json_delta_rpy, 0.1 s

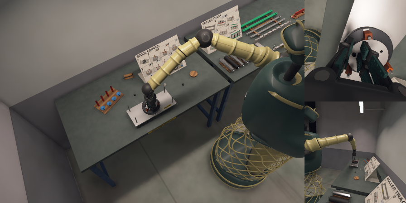R 791 249 958, 0 -1 -100, 91 -41 0, 19. Base. Camera 266 916 2289, 34 -44 -83, -88 -47 -11

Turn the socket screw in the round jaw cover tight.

{"arm": {"position": {"x": -3.2, "y": 0.6, "z": 0.4}, "rotation": {"roll": 0.0, "pitch": 0.0, "yaw": 12.3}, "grip": 0.21}}
